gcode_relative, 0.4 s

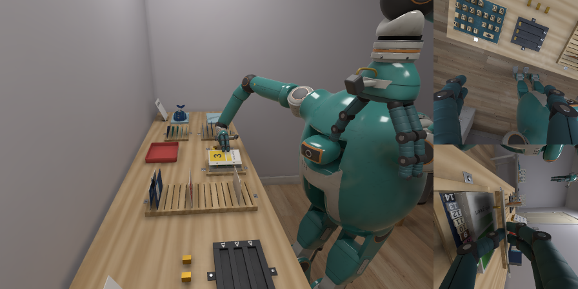R 300 -435 79, 25 95 -20, 7 19 98, 0, tips 0 -8 144, 12 6 146, -12 6 146. L 328 292 407, 0 0 -100, 0 -100 0, 126, tips 0 75 145, 12 -74 147, -12 -74 147. Base. Camera 707 560 580, -31 -86 -40, -94 34 0

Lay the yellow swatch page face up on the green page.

T1 G91 G1 X-0.1 Y0.0 Z-14.8
